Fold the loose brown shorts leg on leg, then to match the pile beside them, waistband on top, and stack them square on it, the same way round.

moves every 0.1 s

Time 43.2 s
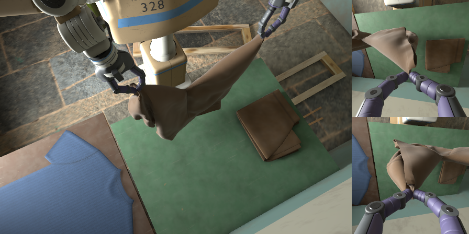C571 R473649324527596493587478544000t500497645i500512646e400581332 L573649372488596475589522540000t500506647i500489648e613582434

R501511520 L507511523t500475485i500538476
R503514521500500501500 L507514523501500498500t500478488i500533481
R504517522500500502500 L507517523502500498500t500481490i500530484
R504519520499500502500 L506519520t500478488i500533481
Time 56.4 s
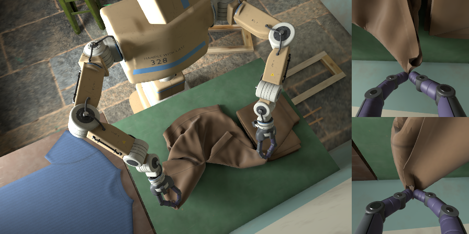C571 R501754246540570440588490547000t500497645i500512646e427685312 L602754295522570432591510539000t500505647i500489648e601682391

R504520484493501497500 L504521484494499496500e494531489
R504519486493501498500 L504520486494499497500e491525489
R503516488494501498500 L503517488494500497500e492522491
R502513490495501498500 L503513491495500497500e493520493
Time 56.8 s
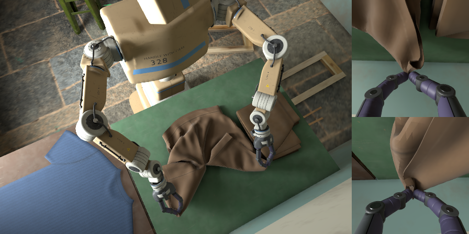C571 R503764238541562433588492547000t500497645i500512646e431693311 L604764287526562426592508539000t500505647i500489648e599692387

R502510493496500498500 L502510494497500498500e494518495
R501506496 L501506496498500499500t500475485i500538476e496515497
R501503498498500499500 L501503498498500499500t500481490i500530484e497514497
Lt500486493i500523489
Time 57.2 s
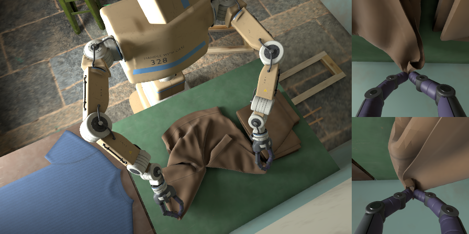C571 R504768235542558431588492547000t500497645i500512646e433698311 L605768284528559424592508539000t500506647i500489648e598698386

L500498501
hold
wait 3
Rt500522486i500464478
Rt500512492i500474486
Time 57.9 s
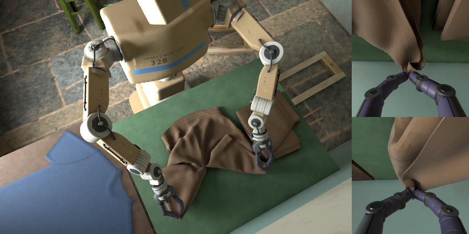C571 R504768235542558431588492547000t500497645i500512646e433698311 L605768284528558424592508539000t500506647i500489648e598698386

Rt500492498i500496496
Rt500478501i500513500
Rt500477501i500517501
Rt500481502i500519503
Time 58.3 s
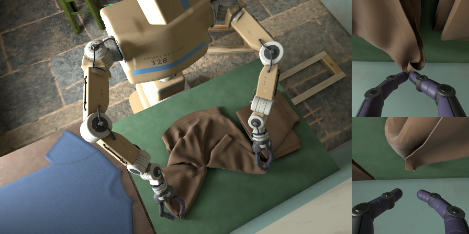C571 R504768235542558431588492547030t500476646i500522646e433698311 L605768284528558424592508539000t500506647i500489648e598698386

Rt500493500i500509501
Rt500499500
hold
Rt500501500i500499500
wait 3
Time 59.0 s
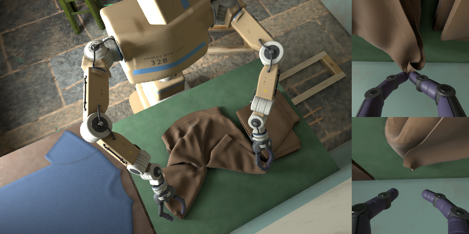C571 R504768235542558431588492547038t500473646i500526647e433698311 L605768284528558424592508539000t500506647i500489648e598698386

R499496503500500501500
R498493505501500502500
R498489508502499502500
R497485511502499503500
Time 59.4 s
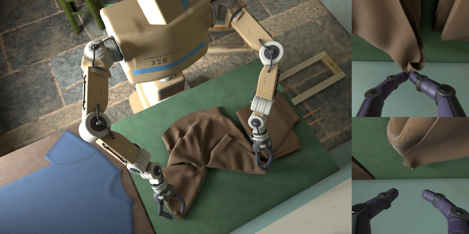C571 R503766236542560432588493547037t500473646i500526647e432695311 L605768284528558424592508539000t500506647i500489648e598698386

R496480516503498504500
R496476520504498505500
R496473523505497507500
R496470527506496508500
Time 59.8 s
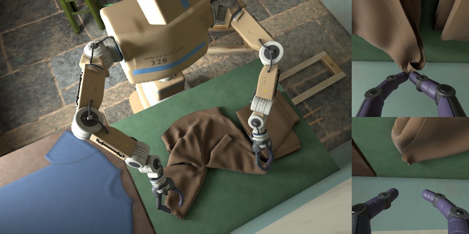C571 R502758243540565435587496550037t500473646i500526647e428686312 L605768284528558424592508539000t500506647i500489648e598698386

R496472530506495509500
R497477531506494510500
R499482532506492510500
R501488533506491509500
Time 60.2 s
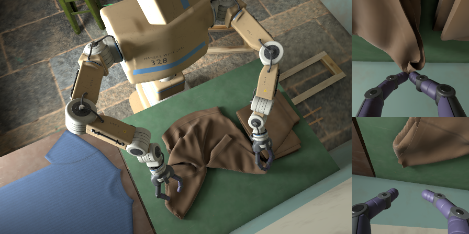C571 R500748256535575444582503557037t500473646i500526647e427676314 L605768284528558424592508539000t500506647i500489648e598698386

R504492533506491508500
R506493534506489508500
R507494533505488507500e508488504
R509494534505486506500e508489504
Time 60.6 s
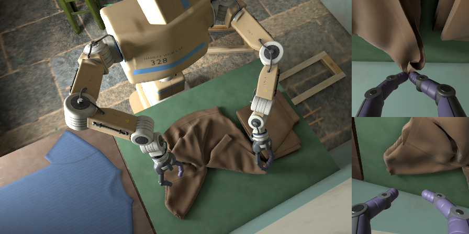C571 R502745270534583456572507569037t500473646i500526647e428670316 L605768284528558424592508539000t500506647i500489648e598698386

R511494534505485505500e507493503
R512495534505485504500e507495503
R513496534505485502500e507494503
R514496535504484502500e507496502
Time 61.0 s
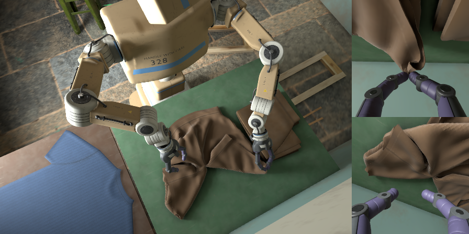C571 R508743287537588472552506585037t500473646i500526647e431666318 L605768284528558424592508539000t500506647i500489648e598698386

R514496534504484501500e507499501
R516497535504484501500
R516497535503484500500
R516498535503485500500
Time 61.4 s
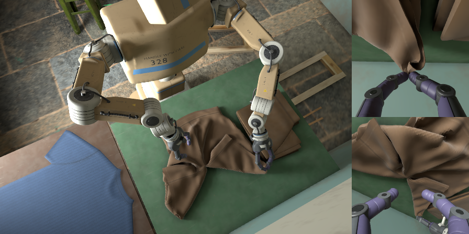C571 R515742302541590485530502595037t500473646i500526647e433665319 L605768284528558424592508539000t500506647i500489648e598698386

R515499534502486499500
R515500534502486499500
R516502534502486499500
R516506535502486499500
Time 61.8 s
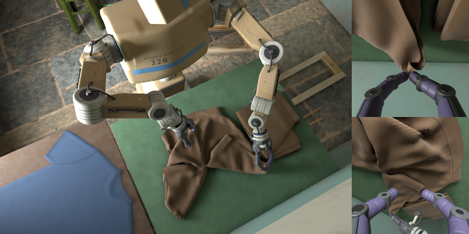C571 R522743316543590497509499600037t500473646i500526647e438666319 L605768284528558424592508539000t500506647i500489648e598698386

R517509535501487499500
R518511535501487498500e522506502
R518514535501487498500
R518517535501487498500
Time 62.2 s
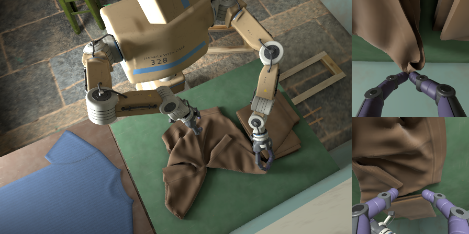C571 R531749332545589507489498599037t500473646i500526647e447668320 L605768284528558424592508539000t500506647i500489648e598698386

R520519535501487497500
R520521535500487496500
R519521533500488496500
R518520531500490497500
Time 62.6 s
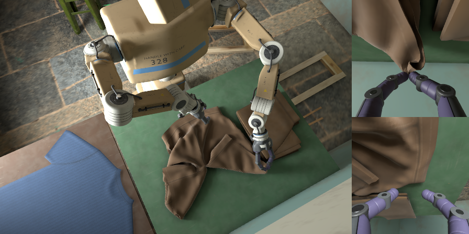C571 R540758347546587516470498595037t500473646i500526647e458676321 L605768284528558424592508539000t500506647i500489648e598698386

R516517527500492497500
R513515523500493497500
R510512517500494498500
R508509513500495498500
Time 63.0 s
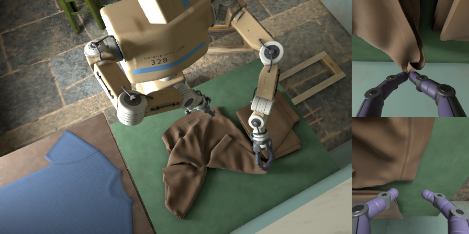C571 R546764356547586521461499592037t500473646i500526647e466682323 L605768284528558424592508539000t500506647i500489648e598698386

R505506510500497498500
R502503506
hold
hold
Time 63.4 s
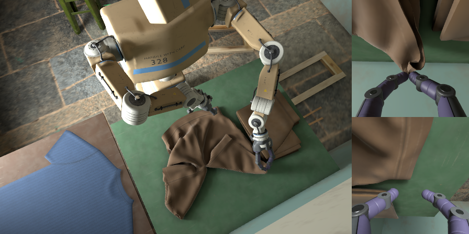C571 R548767359548585523457500590037t500473646i500526647e468684324 L605768284528558424592508539000t500506647i500489648e598698386

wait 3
R498499500
R498499500499499500500
Re501498501
R498498501500500500500
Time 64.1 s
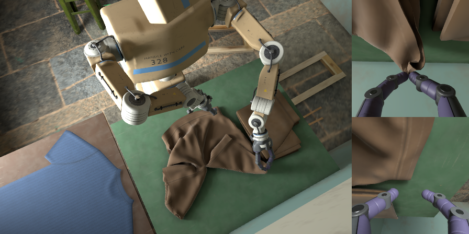C571 R548767359547585522456501590037t500473646i500526647e468684324 L605768284528558424592508539000t500506647i500489648e598698386

hold
R499499501
R503504502501500499500
R507509503501500498500
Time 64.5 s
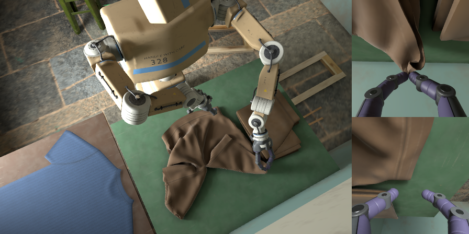C571 R549768360548585523457500590037t500473646i500526647e468685324 L605768284528558424592508539000t500506647i500489648e597698386

R509514503501500498500
R509518503501500498500
R509520503501500497500
R507519502
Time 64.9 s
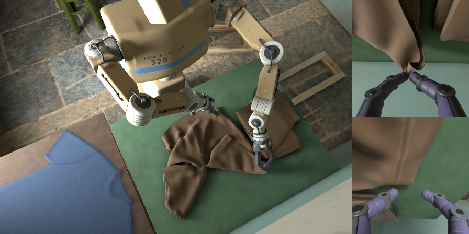C571 R553776361550583525457500590037t500473646i500526647e471692325 L605768284528558424592508539000t500506647i500489648e597698386

R505517502501500498500
R503513502
R501506501
hold
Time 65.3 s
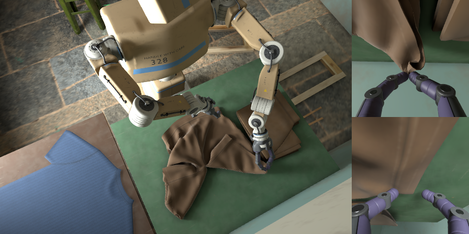C571 R555782361552582526456499590037t500473646i500526647e473698326 L605768284528558424592508539000t500506647i500489648e597698386

hold
R498499501
R498500501
R499501500
R499501500
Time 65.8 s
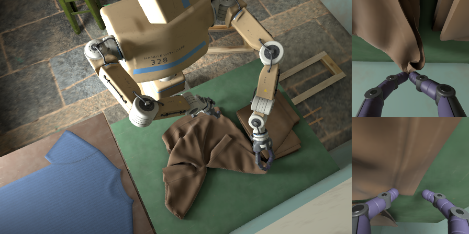C571 R555783361552582525457499590037t500473646i500526647e473698326 L605768284528558424592508539000t500506647i500489648e598698386

R499501501
R499501501
hold
R498501500
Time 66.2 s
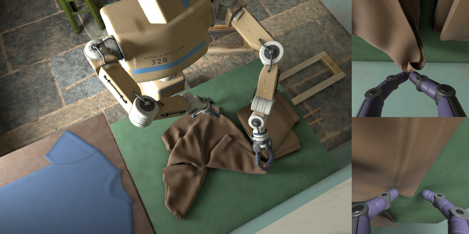C571 R555784361552582525457500590037t500473646i500526647e473699326 L605768284528558424592508539000t500506647i500489648e597698386

R499502500
R499499501
Rt500500501
R499499501
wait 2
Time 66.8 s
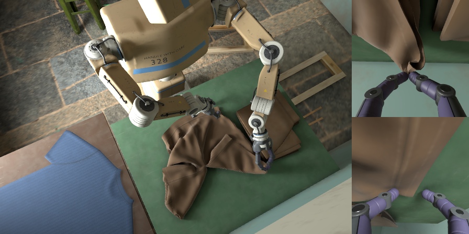C571 R555783361552582525457500590037t500473646i500526647e473699326 L605768284528558424592508539000t500506647i500489648e597698386

hold
Rt500503500i500497500
Rt500506500i500495500
Ri500495500
Rt500506500i500495500
Rt500506500i500495500
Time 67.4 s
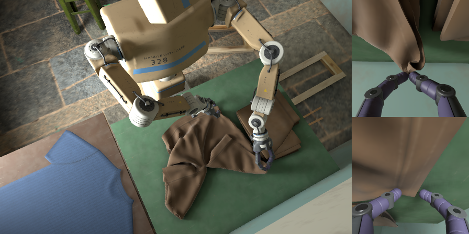C571 R555783361552582525457500590028t500477646i500522647e473699326 L605768284528558424592508539000t500506647i500489648e597698386

Rt500506500i500495500
Rt500506500i500495500
Rt500506500i500495500
R499501501t500507499i500495500
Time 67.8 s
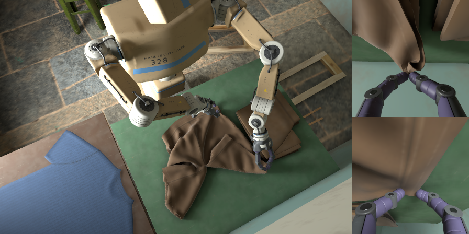C571 R556783361552582525457500590018t500483647i500517647e473699326 L605768284528558424592508539000t500506647i500489648e597698386

Rt500507499i500495500
Rt500502499i500494500
Ri500494500
Ri500494499
R499501502i500493499
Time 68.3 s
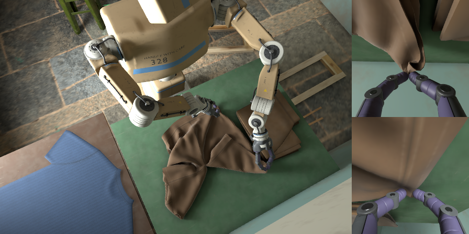C571 R556783361552582525457500590010t500485646i500512648e473699326 L605768284528558424592508539000t500506647i500489648e597698386

Rt500501500i500493499
Ri500493499
Rt500503499i500495498
Rt500513495i500482491
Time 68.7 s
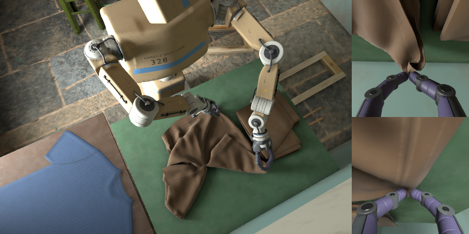C571 R556783361552582525457500590005t500485646i500507647e473699326 L605768284528558424592508539000t500506647i500489648e597698386

R499502501t500523489i500470481
Rt500526486i500466476
Ri500467477
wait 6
R499502502
hold
hold
R498501501
hold
R499502502
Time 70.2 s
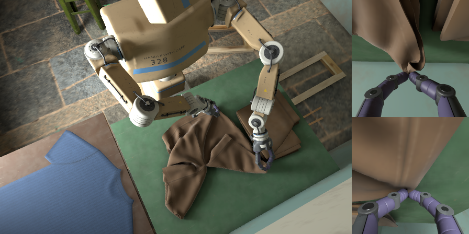C571 R556784361552582525457500590000t500488645i500504645e473699326 L605768284528558424592508539000t500506647i500489648e597698386

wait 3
R498501501
hold
R499502502
hold
hold
R498500501 L499497501
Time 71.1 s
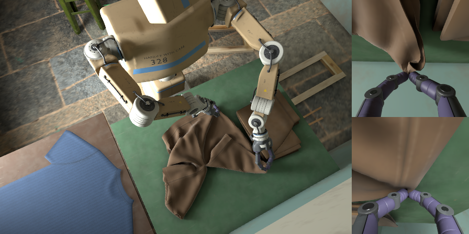C571 R556784361552582525457500590000t500488645i500504645e473699327 L605768284528558424592508539000t500506647i500489648e597698386

R497498501 L499496502
R497494500 L498493502501500500500
R496490499 L497491503
R494485498 L496488503502500501500
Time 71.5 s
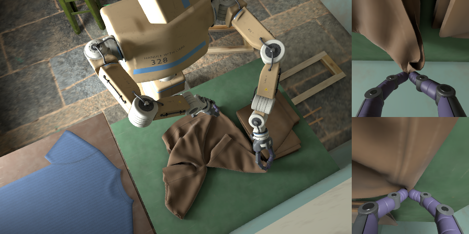C571 R555781361552582525457500590000t500488645i500504645e472698326 L605765285527559424592507539000t500506647i500489648e598697386

R493482497 L496486504503500501500
R492478496 L496484504503500501500
R490476495 L496482504503500501500
R488473494 L495480505503500502500
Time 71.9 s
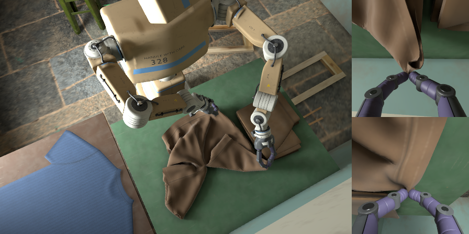C571 R551772359552582525457500590000t500488645i500504645e468692323 L604759286526563427592508539000t500506647i500489648e598692387

R486472493 L494479506503500502500
R485473491499500501500 L494478506503500501500
R484475489 L494479507503500501500
R482477488500500500500e480481494 L495479507503500501500
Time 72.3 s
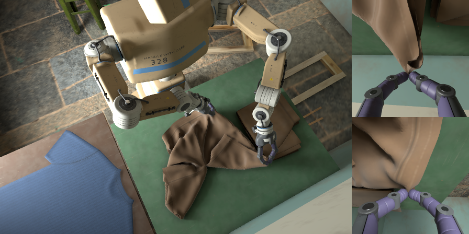C571 R545761354552582524457500590000t500488645i500504645e461683320 L602750289525567430591508540000t500506647i500489648e599685388

R481479487500500499500e477484493 L495480507503500501500
R480480485499501499500 L495481507502500502500
R478480482498501499500 L496481507502500502500
R478482481498502499500 L495482507502500502500
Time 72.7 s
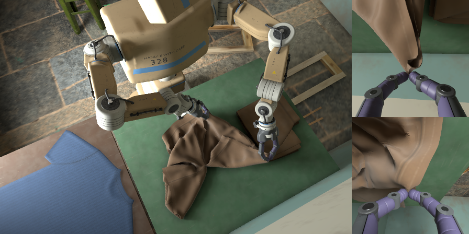C571 R536752346553582522458503591000t500488645i500504645e450676317 L600743291523570432591509540000t500506647i500489648e599680390

R478483480498502499500 L495482506501500502500e497488502
R477483478497502499500 L496483507501501502500
R476483477497502499500 L495483507501501502500
R477484477497502499500 L496483508501501502500
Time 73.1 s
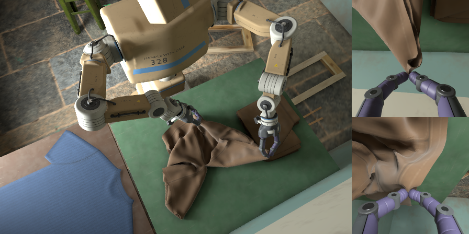C571 R528746338555581517461507592000t500488645i500504645e436672316 L598737293520571433591511539000t500506647i500489648e600675392

R477485476496503499500 L496483508501501502500
R477485476496503498500e471493502 L496483507501501502500
R478485476497503498500e472494503 L496484507
R478485475497503498500e473495504 L496483508500500502500
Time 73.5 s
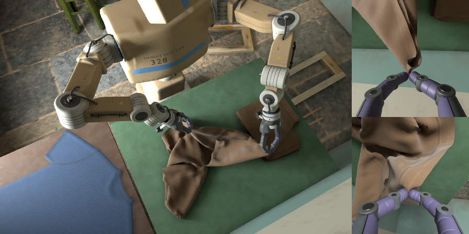C571 R518740326558581511466513593000t500488645i500504645e423669317 L597730296518573433592513538000t500506647i500489648e601671395

R480485475496503498500e476498504 L496484508500500502500
R481485476496503498500 L496483508500501502500
R483485476497503498500 L496484508
R484484476497504499500 L496483507499501501500
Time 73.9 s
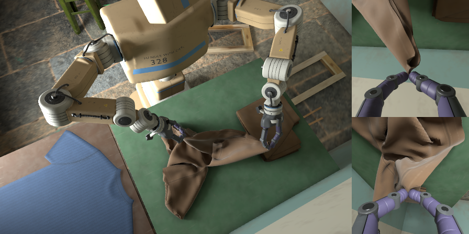C571 R509733314562579503471519594000t500488645i500504645e412669319 L595722299515573433592516537000t500506647i500489648e602667398

R485484477497504499500 L496483507
R486484476497504498500 L496483508500500501500
R487485475497504498500 L496483508500500502500
R488485474497505499500 L496484508499501502500
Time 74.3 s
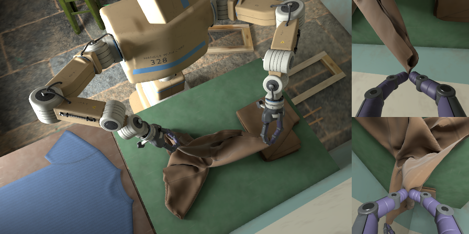C571 R503727302564577496477524594000t500488645i500504645e405669321 L593716302513573433591518537000t500506647i500489648e602664400

R489485474497505499500 L496483508
R490484473497505498500 L497483508499500501500
R490484472497506498500 L496483508500500501500
R490485471496506498500e500496502 L496484508500501501500
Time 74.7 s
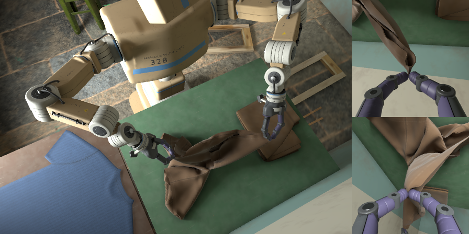C571 R498721289565575488486528595000t500488645i500504645e402668322 L591709305511572432591519536000t500506647i500489648e602661403

R492485471496506498500e502494502 L496484508499501501500
R493485472497507498500 L496484508499500502500
R494487474498507498500 L497485508
R495488475497506499500 L497486507499501501500
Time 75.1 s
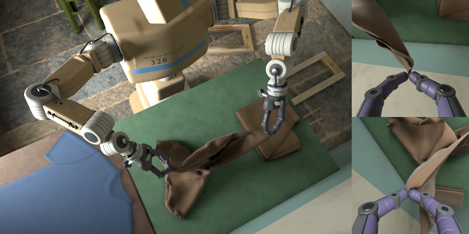C571 R496716278566573480494531595000t500488645i500504645e402667323 L590703307510572431591522535000t500506647i500489648e603658406

R495489477497505499500 L497487507
R496490481498504498500 L498489506
R497491484498504498500 L498491505500500501500
R498493487498504499500 L498492505e497495502
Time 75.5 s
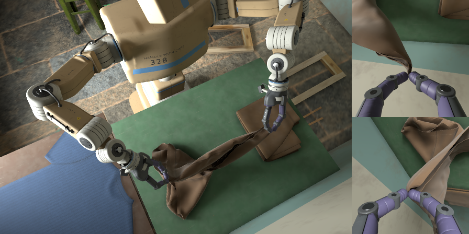C571 R494712267566570473502534594000t500488645i500504645e404666323 L589699309508571430591523534000t500506647i500489648e603656408

R499494491498503499500 L499494504
R499495495 L499495503
R500497498 L499496503
R500498499
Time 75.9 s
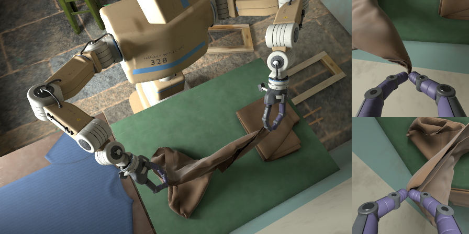C571 R493711265566570471504535593000t500488645i500504645e404666322 L588697310508571430591523534000t500506647i500489648e602655409

hold
R500498502
hold
hold
